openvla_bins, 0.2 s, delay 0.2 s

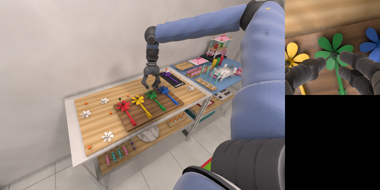R 62 -63 880, 1 75 66, 96 -18 19, 21, tips 0 -22 177, 15 21 178, -15 21 178. Base. Head -28 41. Camera 660, 0 -75 -66

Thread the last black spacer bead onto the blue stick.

127 128 127 128 128 128 36 128 128 128 128 128 128 128 128 128 128 128 128 128 128
